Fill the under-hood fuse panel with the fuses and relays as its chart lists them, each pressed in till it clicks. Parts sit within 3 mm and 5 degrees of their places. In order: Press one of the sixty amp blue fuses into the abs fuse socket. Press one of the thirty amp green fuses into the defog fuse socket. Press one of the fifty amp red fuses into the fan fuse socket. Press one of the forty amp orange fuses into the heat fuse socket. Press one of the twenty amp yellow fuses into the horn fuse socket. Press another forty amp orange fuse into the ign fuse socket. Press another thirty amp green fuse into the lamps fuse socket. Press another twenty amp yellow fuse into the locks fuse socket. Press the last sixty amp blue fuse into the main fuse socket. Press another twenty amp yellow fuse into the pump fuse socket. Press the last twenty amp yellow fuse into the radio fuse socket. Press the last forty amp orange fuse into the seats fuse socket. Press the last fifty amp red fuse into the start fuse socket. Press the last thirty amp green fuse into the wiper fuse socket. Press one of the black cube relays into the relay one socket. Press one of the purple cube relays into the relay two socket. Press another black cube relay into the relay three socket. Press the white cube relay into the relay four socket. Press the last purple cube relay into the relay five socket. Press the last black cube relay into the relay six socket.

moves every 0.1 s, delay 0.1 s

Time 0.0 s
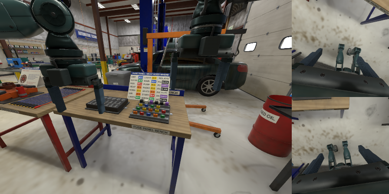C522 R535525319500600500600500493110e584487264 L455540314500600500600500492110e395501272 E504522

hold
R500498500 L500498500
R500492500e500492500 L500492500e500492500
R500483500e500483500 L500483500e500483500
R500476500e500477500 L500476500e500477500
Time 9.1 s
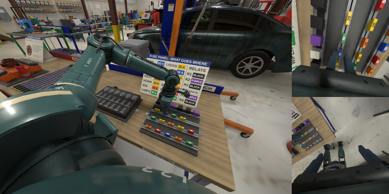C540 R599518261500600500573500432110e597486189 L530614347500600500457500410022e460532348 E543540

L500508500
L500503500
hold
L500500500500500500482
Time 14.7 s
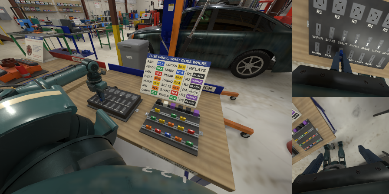C540 R599518261500600500573500432110e597486189 L433608369500600500591500458008e393558305 E543540

L500505500
L500506499
L500507499
L500508499
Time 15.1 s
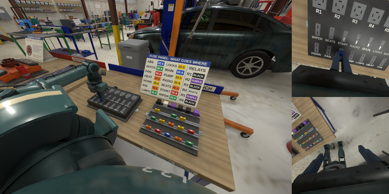C540 R599518261500600500573500432110e597486189 L433609369500600500591500458008e393558305 E543540

L500508499
L500509499
L500510499e500503499
Le500503499
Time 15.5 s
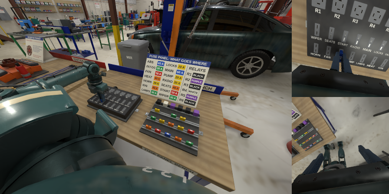C540 R599518261500600500573500432110e597486189 L433610369500600501591501458008e393558305 E543540

R500499501 L500504499
L500502500
L500500500
L500499499
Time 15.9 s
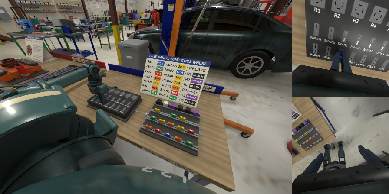C540 R599518261500600500573500432110e597486189 L433611369500600500591500458008e393558305 E543540

hold
hold
hold
L500499500500500500510
hold
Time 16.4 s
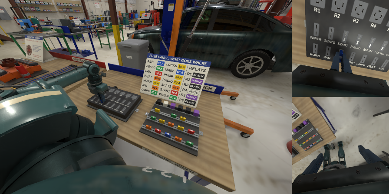C540 R599518261500600500573500432110e597486189 L433611369500600500591500458008e393558304 E543540

hold
hold
L500498500
L500495500
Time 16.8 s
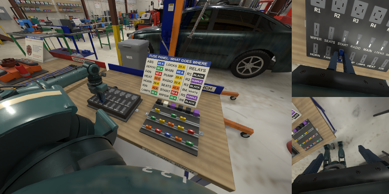C540 R599518261500600500573500432110e597486189 L433610369500600500591500458018e393558305 E543540

L501491500
L501486500500502500500
L503485499500506500500
L507486497500512500500e502501503
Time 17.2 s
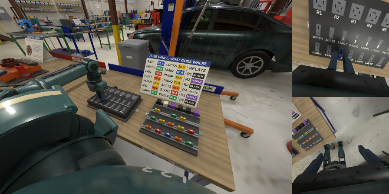C540 R599518261500600500573500432110e597486189 L433605369500600500589500454018e393557305 E543540

L516490494500517500504e502500504
L526495490500520500500e503498507
L534499487499520500500e504495510
L541500484499520500500e506493514
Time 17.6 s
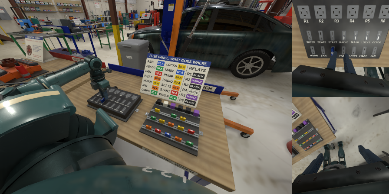C540 R599518261500600500573500432110e597486189 L443602365500600500574500432022e395557308 E543540

L544500483500520500500e508490517
L545501482500520500500e511491520
R500500500 L545500483500520499500
L546500483500520499500
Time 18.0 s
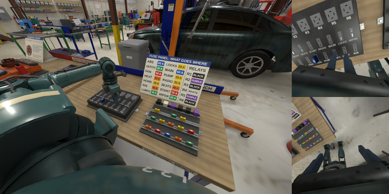C540 R599518261500600500573500432110e597486189 L462603357500600500551501414022e399553316 E543540

L546500482499521500500
L546500482499520500500
L546500483500520499500
L545500483500520499500
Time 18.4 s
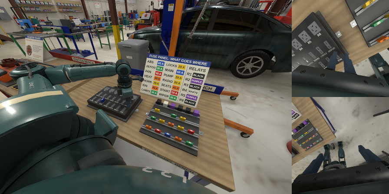C540 R599518261500600500573500432110e597486189 L481603350499600500523500403022e409544328 E543540

L545500483500521499500
L545500482500520499500e539479526
L544502483500520499500
L541505485500520500500
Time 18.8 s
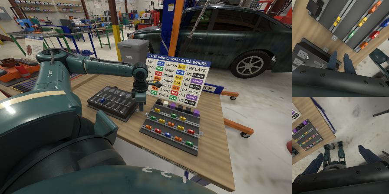C540 R599518261500600500573500432110e597486189 L500603342500600501494501400022e426536340 E543540

L534509487499520500500
L526512490499520499500
L515513494500518499500
L507513497500514499500
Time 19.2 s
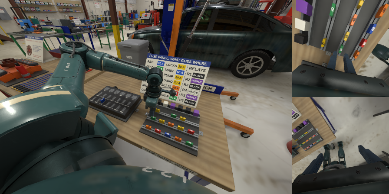C540 R599518261500600500573500432110e597486189 L511608338500600500465500406022e439534345 E543540

L502511500500509500500
L500508500500504500500
L500504500
L500502500
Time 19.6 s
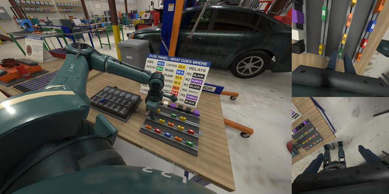C540 R599518261500600500573500432110e597486189 L512611338500600500458500409022e440535346 E543540

hold
hold
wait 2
L499505500
L499511500500500500494
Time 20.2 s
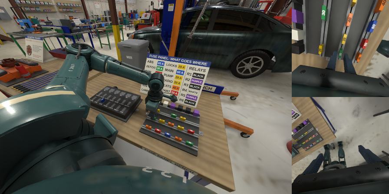C540 R599518261500600500573500432110e597486189 L512612338500600500458500409022e440536346 E543540

L499513500
L500512500
L500507500
hold
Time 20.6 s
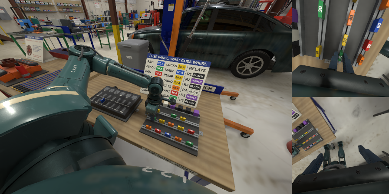C540 R599518261500600500573500432110e597486189 L512617338500600500458500409016e441537346 E543540

hold
L500500500500500500484
hold
hold
hold
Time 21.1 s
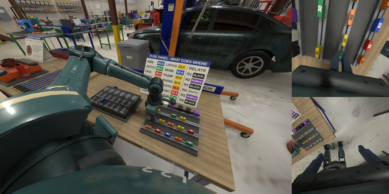C540 R599518261500600500573500432110e597486189 L512617338500600500458500409008e441537346 E543540

hold
hold
L500496500
L500492500
L500484500500499500500e497492498
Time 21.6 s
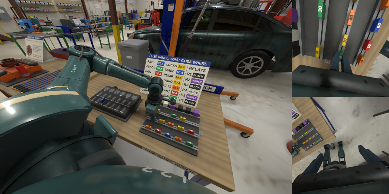C540 R599518261500600500573500432110e597486189 L511615338500600500458500409008e441537346 E543540

L500478500500496500500e496490498
L498475502500491500500e492492497
L495474504500486500500e490492495
L491475507500483500500e487496494
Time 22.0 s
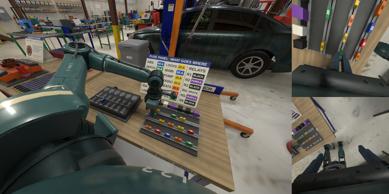C540 R599518261500600500573500432110e597486189 L511605338500600500469500405008e437533344 E543540

L487478510500482500500e483499493
L483486512500481500500
L481493513500481500500
L481497514500481501500
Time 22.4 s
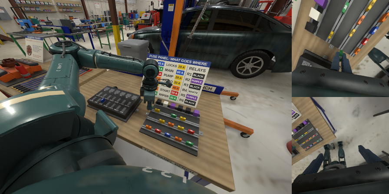C540 R599518261500600500573500432110e597486189 L504599343501600500496500400008e429534341 E543540

L481499515500481501500
L480500515500481500500
L480500515500481500500
L480500515500481500500
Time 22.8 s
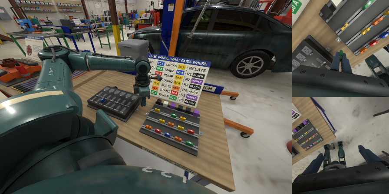C540 R599518261500600500573500432110e597486189 L496598349500600500524500403008e422537337 E543540

L480500514501481501500
L480500514501481501500
L480501514500481500500
L480501515500482500500
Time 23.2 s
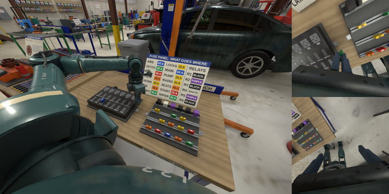C540 R599518261500600500573500432110e597486189 L487598355500600500550500413008e415541334 E543540

L480500514500482500500
L480500514500481500500
L481501514500481500500
L484504512500481501500
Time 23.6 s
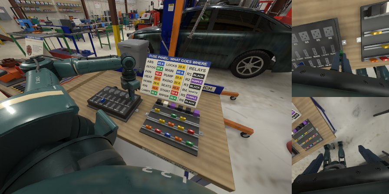C540 R599518261500600500573500432110e597486189 L479598362500600500572499430008e411543330 E543540

L487507510501481501500
L491510506501481500500
L495513503500483500500
L498514501500488500500
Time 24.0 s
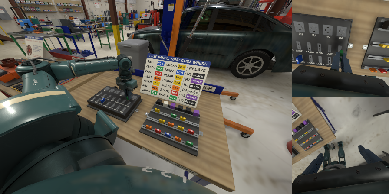C540 R599518261500600500573500432110e597486189 L475603364500600500588500452008e409544328 E543540

L500513500500493500500
L500510500
L500506500
hold
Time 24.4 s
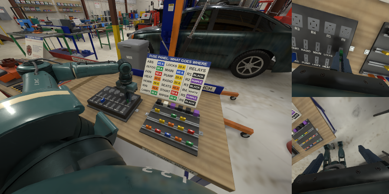C540 R599518261500600500573500432110e597486189 L475607365500600500591500458008e409545329 E543540

L500501500
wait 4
L499500500
L499501499
L499503499
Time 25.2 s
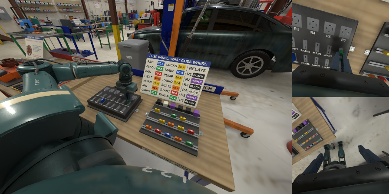C540 R599518261500600500573500432110e597486189 L475607365500600500591500458008e409545328 E543540

L500505500
L500505500
L500506500
L500507500
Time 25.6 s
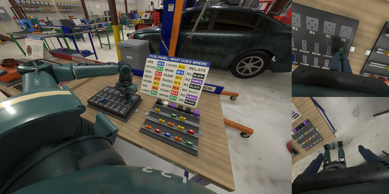C540 R599518261500600500573500432110e597486189 L475609365500600500591500458008e409545329 E543540

L500508500
L500508500
L499509500
L499510500
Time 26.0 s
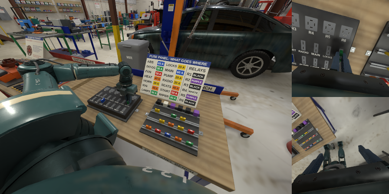C540 R599518261500600500573500432110e597486189 L475610365500600500591500458008e410545329 E543540

hold
L500504500
L500502500
L500499500
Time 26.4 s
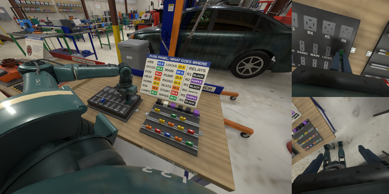C540 R599518261500600500573500432110e597486189 L475611365500600500591500458008e410545329 E543540

hold
L500498500
hold
hold
L500500500
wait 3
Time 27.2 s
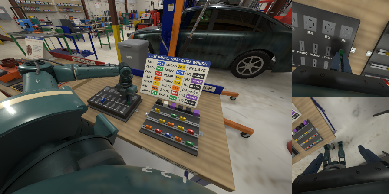C540 R599518261500600500573500432110e597486189 L475611364500600500591500458008e410545329 E543540

L500500500500500500510
hold
hold
hold
L500499500
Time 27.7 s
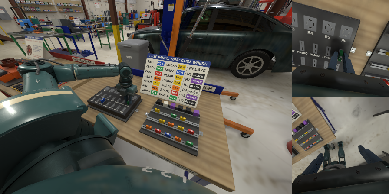C540 R599518261500600500573500432110e597486189 L475611365500600500591500458018e410545329 E543540

L499495499
L499490499
L500486500500501500500
L502485499500505500500
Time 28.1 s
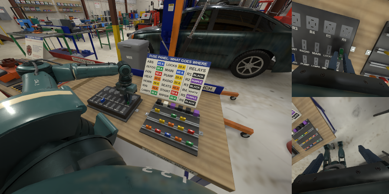C540 R599518261500600500573500432110e597486189 L475607364500600500590500457018e409545328 E543540

L504487496500511500500
L507490492500516500504
L513494487500519500500
L518498481500520500500
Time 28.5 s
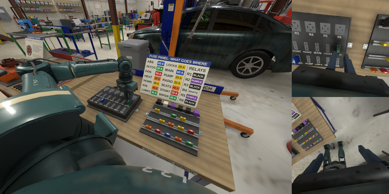C540 R599518261500600500573500432110e597486189 L478603361500600500579500439022e410544329 E543540

L521500477500521500500
L523500474499521500500
L524500474499520500500
L524500473500520500500
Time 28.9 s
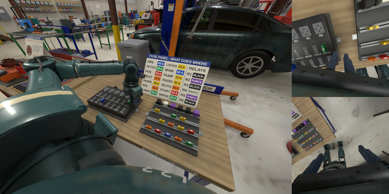C540 R599518261500600500573500432110e597486189 L487603351500600500558500418022e414542333 E543540

L524500473500520500500
L524500473500520500500
L524500474499520499500e522491513
L524500474499520499500e525489513
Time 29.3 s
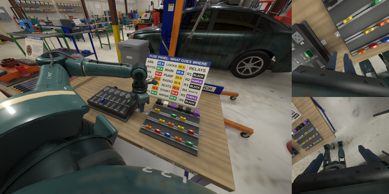C540 R599518261500600500573500432110e597486189 L497603339500600500531500405022e422540338 E543540

L524500474500520500500e526490514
L524500473500520500500e530490513
L524500473499520500500e530491513
L523501474499520499500e533493510
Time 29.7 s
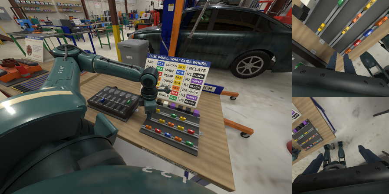C540 R599518261500600499573500432110e597486189 L507602328499600500502500400022e435535344 E543540

L522505476500520499500
L519509479500520500500
L515511484500520500500
L509514490500518500500
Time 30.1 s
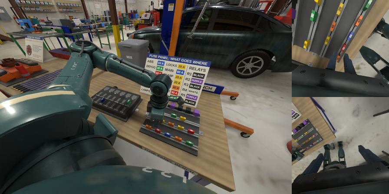C540 R599518261500600500573500432110e597486189 L515605319500600500473500404022e447534347 E543540

L504514495500515499500
L501512498499510500500
L501508499499505500500
L500505500
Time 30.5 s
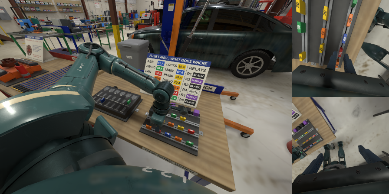C540 R599518261500600500573500432110e597486189 L516610318500600500458500409022e450536348 E543540

L500503500
hold
hold
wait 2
L499505501
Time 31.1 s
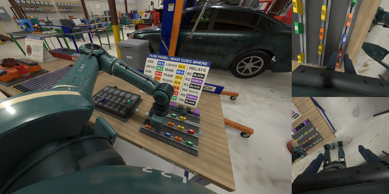C540 R599518261500600500573500432110e597486189 L516611318500600500458500409022e450536348 E543540

L499510501500500500494
L499512500
L499511500
L500507500
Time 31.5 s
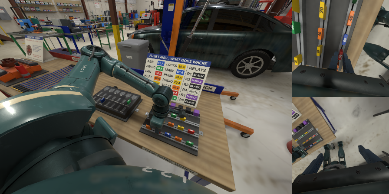C540 R599518261500600500573500432110e597486189 L516615318500600500458500409016e451538348 E543540

hold
L500500500
L500500500501500500484
hold
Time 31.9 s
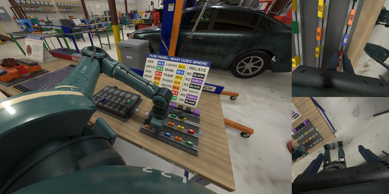C540 R599518261500600500573500432110e597486189 L516616318500600500458500409009e451539348 E543540

hold
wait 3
L500496500
L500491500
L500484500500499500500
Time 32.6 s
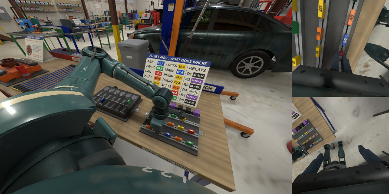C540 R599518261500600500573500432110e597486189 L516615318500600500458500409008e451538348 E543540

L499479501499497500500e494489498
L494475504500491500500e485488497
L488473507500486500500e476490495
L477475513500483500500e464496490
